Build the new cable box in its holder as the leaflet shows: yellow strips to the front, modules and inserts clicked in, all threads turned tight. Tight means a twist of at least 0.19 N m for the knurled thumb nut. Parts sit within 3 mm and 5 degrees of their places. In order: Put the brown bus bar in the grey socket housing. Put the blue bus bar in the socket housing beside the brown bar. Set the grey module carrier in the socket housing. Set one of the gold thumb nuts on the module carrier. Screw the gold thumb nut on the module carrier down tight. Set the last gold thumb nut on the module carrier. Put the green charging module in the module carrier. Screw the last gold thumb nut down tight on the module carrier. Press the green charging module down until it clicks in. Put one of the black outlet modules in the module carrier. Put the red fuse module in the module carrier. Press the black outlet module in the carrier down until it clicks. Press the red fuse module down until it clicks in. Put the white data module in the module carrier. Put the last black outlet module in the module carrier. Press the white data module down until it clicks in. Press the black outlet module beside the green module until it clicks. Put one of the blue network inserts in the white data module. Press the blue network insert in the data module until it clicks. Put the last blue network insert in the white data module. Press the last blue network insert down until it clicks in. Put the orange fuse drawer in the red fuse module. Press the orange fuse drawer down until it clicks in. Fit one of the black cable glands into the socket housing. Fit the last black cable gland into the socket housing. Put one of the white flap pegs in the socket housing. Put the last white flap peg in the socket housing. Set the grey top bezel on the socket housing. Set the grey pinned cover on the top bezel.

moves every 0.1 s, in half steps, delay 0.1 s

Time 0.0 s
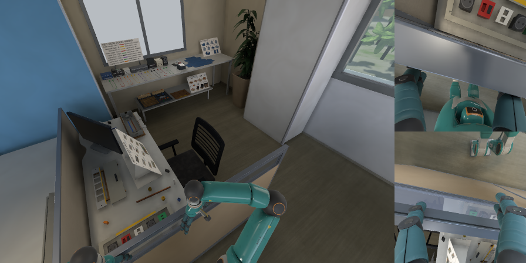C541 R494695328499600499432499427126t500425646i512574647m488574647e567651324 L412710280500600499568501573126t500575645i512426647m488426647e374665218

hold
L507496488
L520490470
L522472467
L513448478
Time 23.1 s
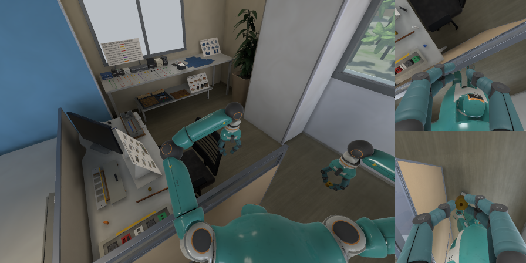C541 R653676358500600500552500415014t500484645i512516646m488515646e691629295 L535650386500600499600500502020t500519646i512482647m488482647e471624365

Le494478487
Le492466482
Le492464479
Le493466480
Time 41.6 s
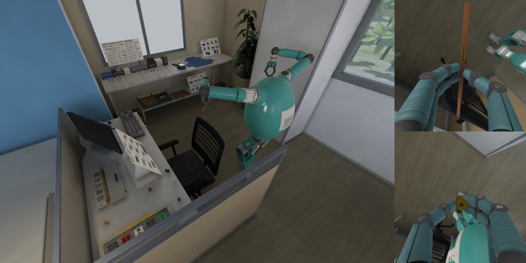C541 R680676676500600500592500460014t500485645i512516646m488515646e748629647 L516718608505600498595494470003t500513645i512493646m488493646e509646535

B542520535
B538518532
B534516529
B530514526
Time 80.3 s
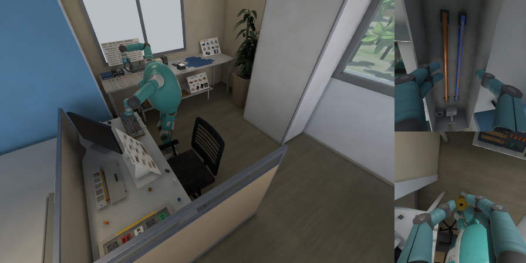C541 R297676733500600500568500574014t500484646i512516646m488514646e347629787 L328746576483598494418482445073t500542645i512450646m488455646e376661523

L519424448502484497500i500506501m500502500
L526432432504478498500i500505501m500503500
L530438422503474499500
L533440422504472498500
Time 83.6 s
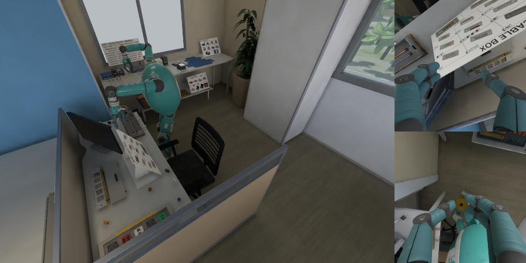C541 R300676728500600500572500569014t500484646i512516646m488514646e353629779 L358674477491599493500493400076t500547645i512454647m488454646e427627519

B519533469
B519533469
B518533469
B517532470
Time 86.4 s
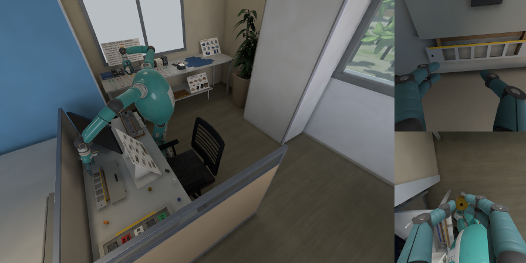C541 R305676711500600500585500553014t500485645i512516646m488515646e368629750 L310734425485599492544499410076t500547645i512454647m488454646e365640476

L498562487502492501500e460540502
L499542497e477524503
L497518501
hold
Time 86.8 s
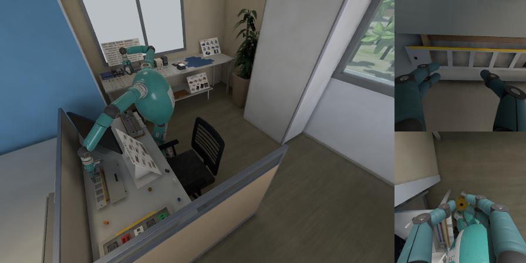C541 R305676711500600500585500553014t500485645i512516646m488515646e368629750 L310748421485599492551501414076t500547645i512454647m488454646e357650476

L500500500
hold
hold
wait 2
L502526501499498502500
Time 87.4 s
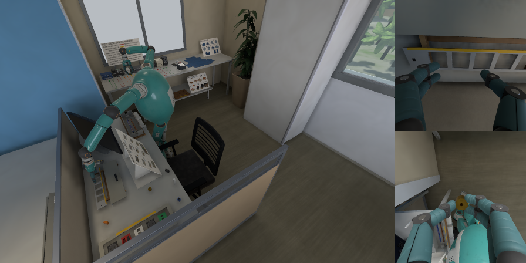C541 R305676711500600500585500553014t500485645i512516646m488515646e368629750 L310749421485599492551500414076t500547645i512454647m488454646e356650476

L503552502501496503500
L503554502502496501500
L502538501
L500520500
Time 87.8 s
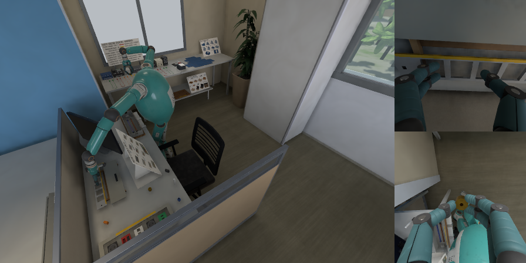C541 R305676711500600500585500553014t500485645i512516646m488515646e368629750 L311758421485598492553501415076t500547645i512454647m488454646e354656476

hold
hold
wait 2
Lt500495500i500505500m500506500
hold
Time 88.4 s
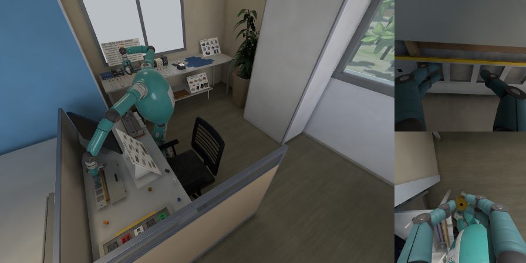C541 R305676711500600500585500553014t500485645i512516646m488515646e368629750 L311760421484598492553501415076t500547645i512454647m488454646e354658476

Lt500495500i500505500m500506500
Lt500495500i500505500m500505500
Lt500495500i500505500m500505500
Lt500499500i500505500m500505500
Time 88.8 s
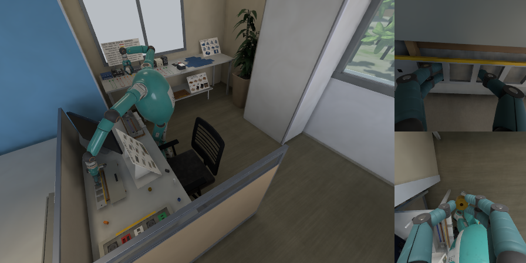C541 R305676711500600500585500553014t500485645i512516646m488515646e368629750 L311760421484598492553501415064t500541645i512460647m488461646e354658476

Li500501500m500500501
Lt500492500i500505500m500505500
Lt500483498i500510499m500511499
Lt500478496i500515498m500516497
hold
Lt500479495i500517497m500518497
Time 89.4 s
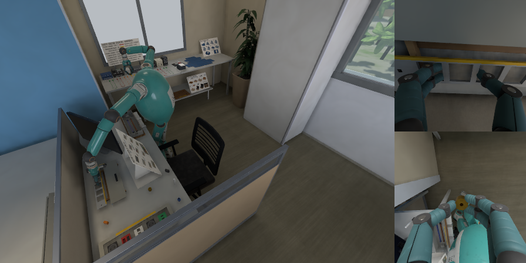C541 R305676711500600500585500553014t500485645i512516646m488515646e368629750 L311760421484598492553501415060t500539645i512462647m488462647e354658476

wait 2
L500490500
L500476500
L501454498
L503434499
L502418501
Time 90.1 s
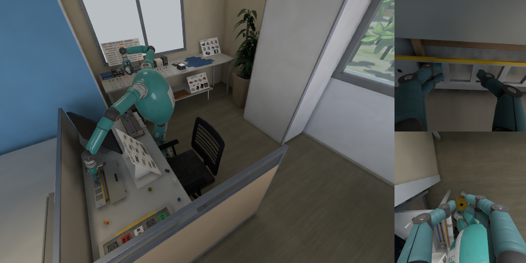C541 R305676711500600500585500553014t500485645i512516646m488515646e368629750 L310754421484598492553501415060t500539645i512462647m488462647e356654476

L502408501
L505402503500502500500
L510400503
L515398506500502500500
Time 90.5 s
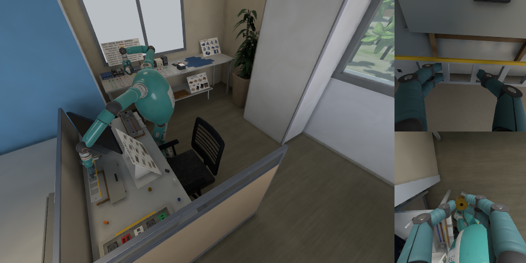C541 R305676711500600500585500553014t500485645i512516646m488515646e368629750 L311735422484598491553501415060t500539645i512462647m488462647e364641476

L518398509500504500500
L522400511501506498500
L521400512
L521398512502504501500
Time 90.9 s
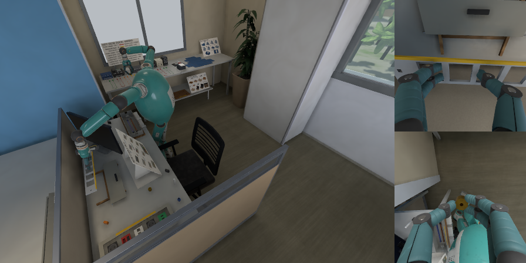C541 R305676711500600500585500553014t500485645i512516646m488515646e368629750 L315712424484598492550501413060t500539645i512462647m488462647e376632478

L522398511502506501500e541486510
L522398511500506500500e533492508
L520402510500506500500e525492508
L517422510501504498500
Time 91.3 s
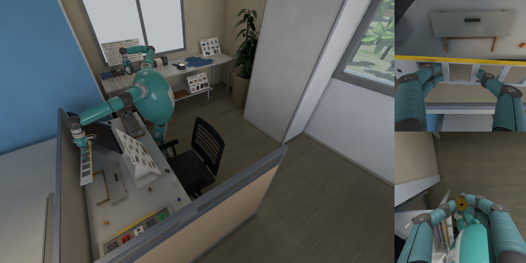C541 R305677711500600500585500553014t500485645i512516646m488515646e368629750 L320689426483598493546501411060t500539645i512462647m488462647e385628480

L512444507501502498500
L505472503
L500492500
hold
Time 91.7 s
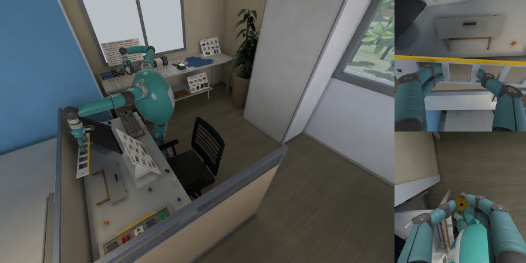C541 R305676711500600500585500553014t500485645i512516646m488515646e368629750 L323676427484598493544501410060t500539645i512462647m488462647e387627481

hold
hold
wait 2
B499499502
B497496506
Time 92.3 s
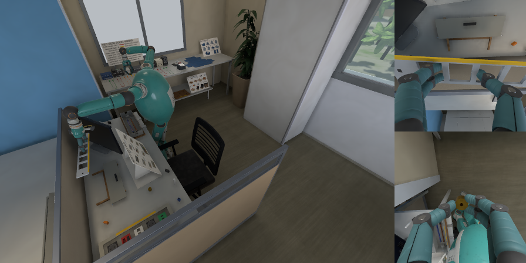C541 R305676711500600500585500553014t500485645i512516646m488515646e368629750 L322676427484598493544501410060t500539645i512462647m488462647e387627481

B493491513
B490487521
B487483528
B484479533
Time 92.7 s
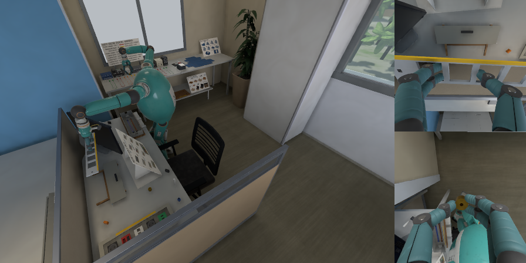C541 R304676712500600500582500558014t500485645i512516646m488515646e365629753 L335676429484598493549501413060t500539645i512462647m488462647e395627485

B481475539
B479472544
Ri500490496m500493498 B477469549
B476466552
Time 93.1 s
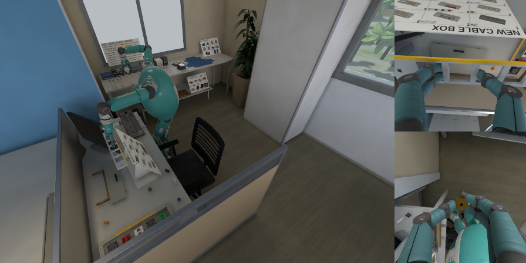C541 R300676713500600500574500567014t500485645i512516646m488515646e356629762 L367676437485598491559501420060t500539645i512462647m488462647e417627499

B475464555
B474463557
B473462560
Rt500512495i500489496m500492497 B472462561
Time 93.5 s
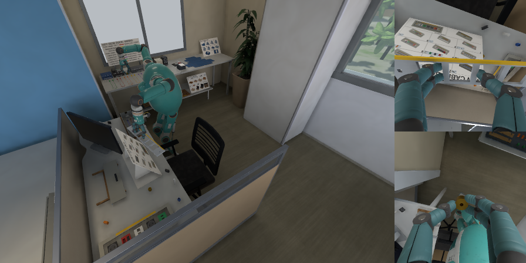C541 R294676715500600500561500579014t500485645i512516646m488515646e342629773 L408676455487598488572501431060t500539645i512462647m488462647e446627524

B472462560
Rt500513495 B473462559
B474463557
B475466554
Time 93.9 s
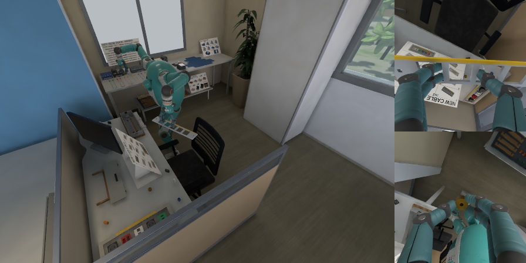C541 R289676716500600500545500589014t500485645i512516646m488515646e324629781 L448676481489598486584501446060t500539645i512462647m488462647e473627556

Rt500513494i500488495m500491497 B477468550
Rt500514494 B479471546
Ri500487495 B480473542
Rm500490497 B483477537
